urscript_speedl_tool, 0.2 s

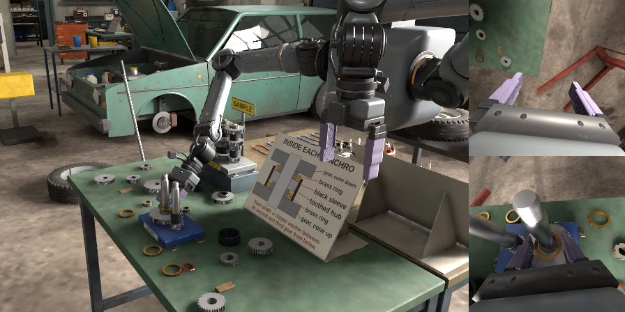R -212 650 1345, -53 68 -51, -69 0 73, 56. L 208 286 764, 0 100 0, 56 0 -83, 94. Base. Camera 732, 0 34 94, 100 -1 0

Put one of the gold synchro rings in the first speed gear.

speedl(in_tool([-0.019, 0.002, 0.022, 0.00, 0.00, 0.00]), a=5) # right
rq_move(132) # right
speedl(in_tool([0.000, 0.000, 0.000, 0.00, 0.00, 0.00]), a=5) # left
rq_move(0) # left
set_base([0.000, 0.000, 0.00])
